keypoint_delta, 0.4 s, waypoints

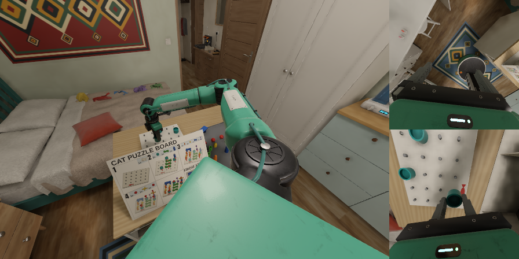R -223 561 540, -1 100 0, 64 0 -77, 39. L -644 249 -195, 0 100 0, 57 0 82, 110. Base. Head -55 43. Camera 696, 0 68 73, 100 0 0

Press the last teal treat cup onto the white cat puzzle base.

R484557487504501492492501508 L500500500 B500500500
